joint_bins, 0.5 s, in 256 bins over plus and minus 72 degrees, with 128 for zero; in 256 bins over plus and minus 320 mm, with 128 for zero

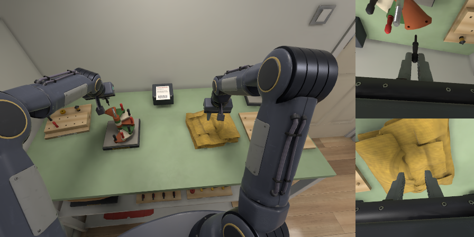R joints -8 31 -24 97 -12 40 10, 508 -319 126, 17 -5 -98, 27 96 0, 36. L joints -18 43 -10 77 -32 31 28, 683 136 213, 59 -1 -81, 3 100 1, 10. Torso joints 498. Base. Head -15 49. Camera 48 -22 728, 63 -17 -76, -27 -96 0

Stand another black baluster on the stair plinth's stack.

150 128 118 126 135 111 133 84 125 129 126 130 127 126 132 2 128 128 128 128 128 128
